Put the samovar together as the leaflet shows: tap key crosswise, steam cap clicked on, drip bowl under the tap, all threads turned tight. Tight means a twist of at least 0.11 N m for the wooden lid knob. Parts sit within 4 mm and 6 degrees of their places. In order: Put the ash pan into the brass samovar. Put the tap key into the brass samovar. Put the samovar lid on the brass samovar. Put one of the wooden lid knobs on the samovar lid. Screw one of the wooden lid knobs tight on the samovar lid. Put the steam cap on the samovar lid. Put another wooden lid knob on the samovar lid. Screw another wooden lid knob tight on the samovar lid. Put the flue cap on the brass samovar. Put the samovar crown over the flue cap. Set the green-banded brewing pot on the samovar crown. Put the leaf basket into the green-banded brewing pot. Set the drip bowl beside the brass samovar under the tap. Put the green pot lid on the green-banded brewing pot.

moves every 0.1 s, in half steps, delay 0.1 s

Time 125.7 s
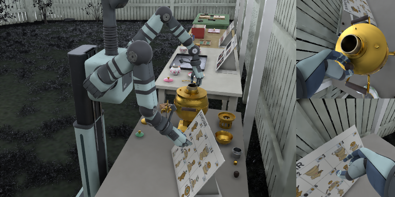C526 R548667493554558561552534421020t512517604i513562605m505537562r492533556e495565479 L573656625480594527444466576020t511477604i521444605m504444605r492464547e522553621

Lt501492498i499504499m500503499
Lt500501500i500499500m500499500
hold
L496500500i500499500m500499500
Lt501500500m500499500
Lt500502500i500497500m500497500
Lt501507500i500494500m500494500r500501502
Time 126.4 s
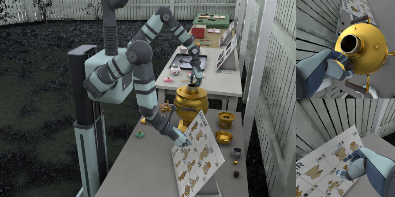C526 R548667492554558561552534421020t512517604i513562605m505537562r492533556e495565479 L572656625479594527444466576025t511479604i521442605m504442605r492464547e523553621

Lt501506500m501493500r500501504
Lt501503500i499498500m501497500r500502505
L498498501500496500500i499501500m501501500r500501505
L500498500500476500500r500500504
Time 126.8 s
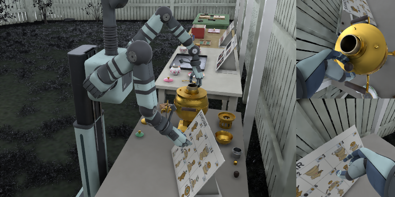C526 R548667492554558561552534421020t512517604i513562605m505537562r492533556e495565479 L572656625479594527444466575035t512484604i520437605m505436605r492466552e523553621

L501498502499452498500
L499498503502424499500r500500502
L500500504502404499500
L500500504502398499500
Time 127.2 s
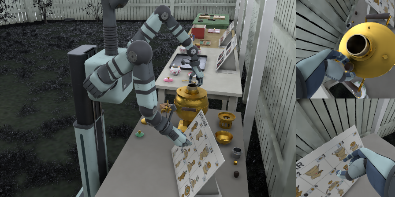C526 R548667493554558561552534421020t512517604i513562605m505537562r492533556e495565479 L572656626469594516417465545033t512484604i520438605m505438605r492466555e521552620

L500498504500396500500
L499498506500394500500
L496498505502396499500
L496498505502396499500
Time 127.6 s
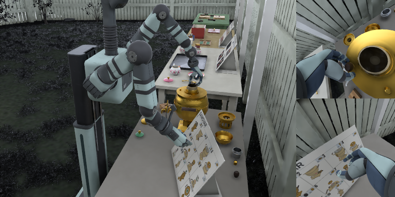C526 R548667492554558561552534421020t512517604i513562605m505537562r492533556e495565479 L572656626467594490410465473033t512484604i520438605m505438605r492466556e519550615

L495498503502394499500
L495500503502394499500
L495500503500396500500
L495498503499396498500
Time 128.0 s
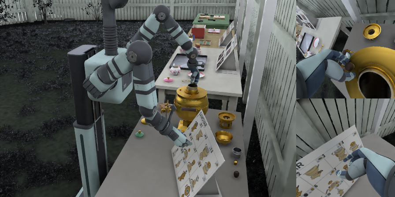C526 R548667492554558561552534421020t512517604i513562605m505537562r492533556e495565479 L572656626483594470455466418033t512484604i520438605m505438605r492466556e519550610

L494498501502394499500
L493500500502394499500
L493500500500396500500
L494500499500396500500
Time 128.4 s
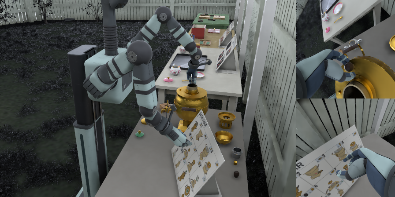C526 R548667492554558561552534421020t512517604i513562605m505537562r492533556e495565479 L572656626513594468535466413033t512484604i520438605m505438605r492466556e522553614

L493500497500396500500e519516535
L493500497502396499500
L495498496502398499500
L497498495500414500500
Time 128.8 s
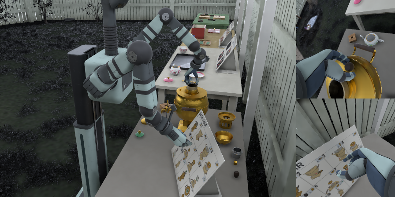C526 R548667492554558561552534421020t512517604i513562605m505537562r492533556e495565479 L572656625530594483582466454033t512484604i520438605m505438605r492466556e525555620

L498500497500436500500
L497500499500466500500
L497498499500488500500
hold
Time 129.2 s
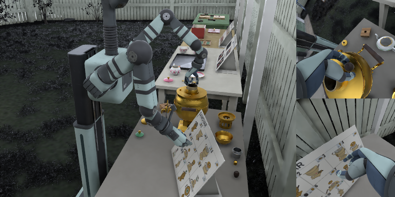C526 R548667493554558561552534421020t512517604i513562605m505537562r492533556e495565479 L572656626534594496593466490033t512484604i520438605m505438605r492466556e526558629

hold
Lt501499500i500501500m500501500
Lt501495500i500505500m500504500
Lt500492500m500508500
Lt500496500i500505500m500504500
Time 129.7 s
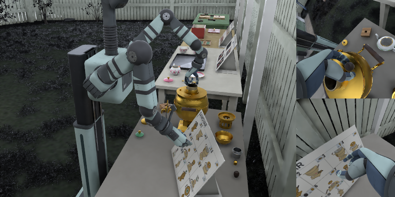C526 R548667492554558561552534421020t512517604i513562605m505537562r492533556e495565479 L572656625534594496593466490028t513482604i520441605m505440605r492466556e526558629

Lt500496500i501500500m500504500
Lt501494498i500503499m500502499
Lt502481494i499510497m500508497r500500498
L498500501t503470487i498516495m499514494
Lt504469486i497517494m499515493r500500497
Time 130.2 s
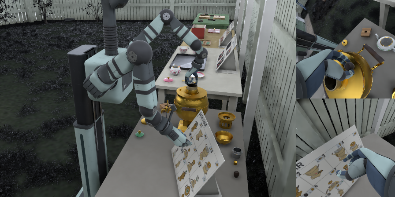C526 R548667492554558561552534421020t512517604i513562605m505537562r492533556e495565479 L572656625534594496593466490021t513477604i520443605m505444605r492466555e526558629

Lt504468486i497517494m500516493
L497498499500504500500r500500498
L498498501499524498500r500500498
L499498503499548498500r500500498
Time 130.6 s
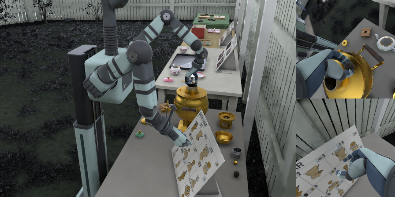C526 R548667493554558561552534421020t512517604i513562605m505537562r492533556e495565479 L572656625533594494593466483020t513477604i520444605m506444604r492466552e526558628

L499498506499576498500
L500498504499596498500r500500498
L500498504499602498500
L500498504499604498500
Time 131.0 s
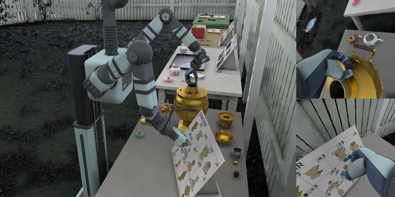C526 R548667492554558561552534421020t512517604i513562605m505537562r492533556e495565479 L572656626523594474563466431020t513477604i520444605m506445604r492466549e524554617

L502498503499604498500t503468485r500499498e484490451
L502498503500604500500
L501498502500606500500
L503500501497604499500
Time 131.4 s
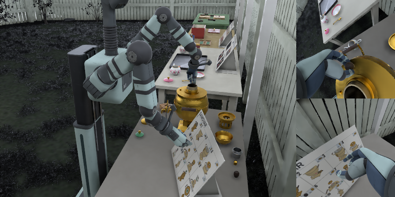C526 R548667492554558561552534421020t512517604i513562605m505537562r492533556e495565479 L572656626501594466505466406020t513477604i520444605m506444605r492465548e521553610

L502500499497604499500r499499499
L501500497498604501500
L501500497498604501500
L498500497498606501500
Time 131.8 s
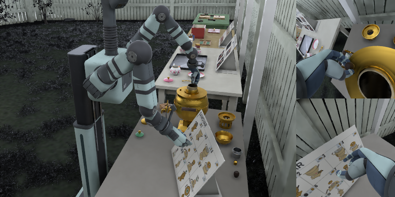C526 R548667493554558561552534421020t512517604i513562605m505537562r492533556e495565479 L572656626477594475437466430020t513477604i520444605m506444605r491464547e519551609

L498500497498606501500
L497500495498604501500
L496500493498604501500
L494500494499604503500
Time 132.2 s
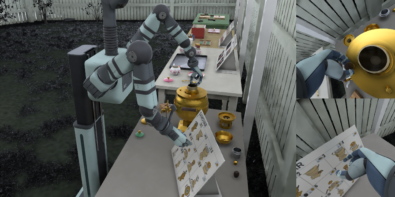C526 R548667493554558561552534421020t512517604i513562605m505537562r492533556e495565479 L573656626467594498406467494020t513477604i520444605m506444605r491464547e518550614

L492500495499606503500
L492500495499602503500
L493500497499586503500
L494500499499564503500
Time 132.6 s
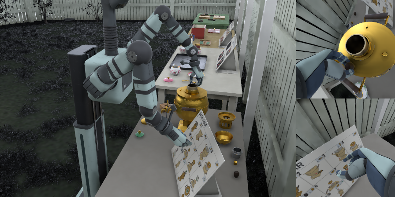C526 R548667493554558561552534421020t512517604i513562605m505537562r492533556e495565479 L572656625474594522428466560020t513477604i520444605m506444605r491464547e521552620

L494500499500534500500t503469486i498516495
L496500500500512500500
hold
hold
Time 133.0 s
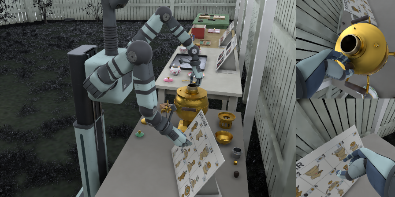C526 R548667492554558561552534421020t512517604i513562605m505537562r492533556e495565479 L572656625480594527443467575020t513477604i521444605m506444604r491464547e522553621

Lt503476491i498511497m498511496
Lt501492498i499504499m499504499
Lt500501500i500499500m501500500
Lm501499500
Li500499500m501499500
Lt500500499m500499500
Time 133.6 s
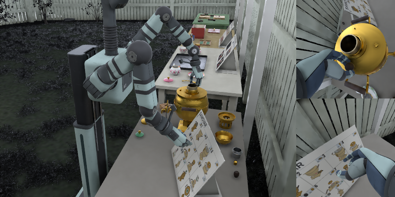C526 R548667492554558561552534421020t512517604i513562605m505537562r492533556e495565479 L572656625480594527443466575024t513479604i521443605m506443605r491464547e522553621

Lt500502500i500497500m500497500
Lt500506500i500494500m500494500r500501502
Li499494500m500494500r500502505
Lt500503500i499498500m499497500r501502505
L500498500500496500500i499501500m499501500r501501505
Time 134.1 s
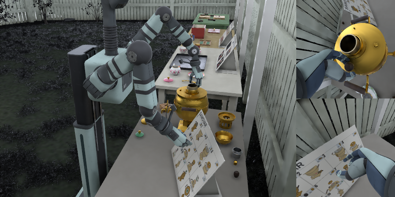C526 R548667493554558561552534421020t512517604i513562605m505537562r492533556e495565479 L572657625479594527443466575035t513484604i521437605m506437605r491466550e522553621

L500498500500476500500t500499500r500500504
L498500501502450499500r500500503
L499498503502424499500
L500498504500406500500r500500501
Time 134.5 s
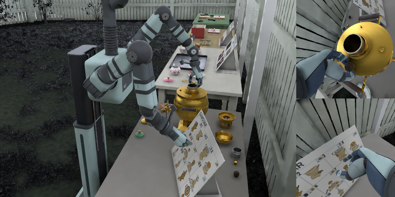C526 R548667493554558561552534421020t512517604i513562605m505537562r492533556e495565479 L572657626473594521426466558033t513484604i520438605m505438605r492466555e521552621

L500498504500398500500
L499498506502394499500
L499498506502394499500
L498498504500394500500
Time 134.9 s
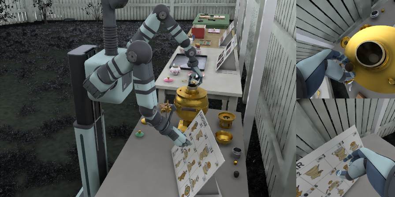C526 R548667493554558561552534421020t512517604i513562605m505537562r492533556e495565479 L572657626466594496407466490033t513484604i520438605m505438605r492466555e519550617

L496500505500394500500
L494500506502394499500
L495498503502394499500
L494498501502394499500
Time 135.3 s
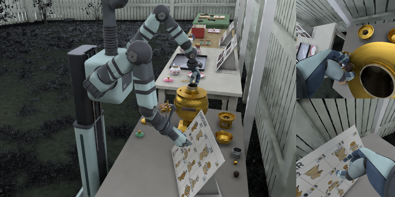C526 R548667492554558561552534421020t512517604i513562605m505537562r492533556e495565479 L572657626478594473441466427033t513484604i520438605m505438605r492466555e518550611

L494500501500394500500
L494500501500394500500e517512501
L493500500502394499500
L493498500502396499500
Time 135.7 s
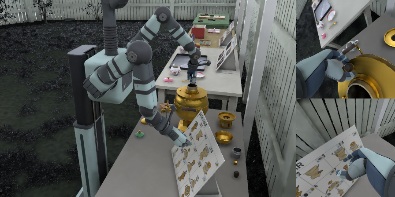C526 R548667492554558561552534421020t512517604i513562605m505537562r492533556e495565479 L572657626507594467521466408033t513484604i520438605m505438605r492466555e521553611

L493498497500396500500
L493500497500394500500
L493500497502394499500
L495500496502398499500
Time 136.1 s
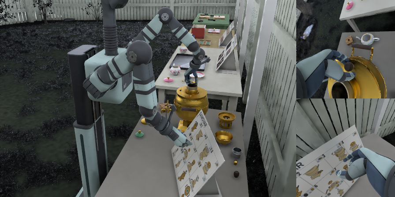C526 R548667492554558561552534421020t512517604i513562605m505537562r492533556e495565479 L572657625527594479574466442033t513484604i520438605m505438605r492466555e524554618

L498500497500414500500
L498500497500436500500
L497498499500466500500
L497498499500488500500
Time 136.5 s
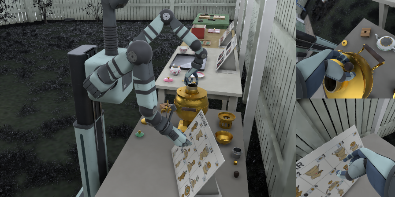C526 R548667493554558561552534421020t512517604i513562605m505537562r492533556e495565479 L572657625534594497594466492033t513484604i520438605m505438605r492466555e526558629

hold
hold
Lt500499500i500501500m500501500
L496498500t500495500i500504500m500504500
Lt500492500i500504500
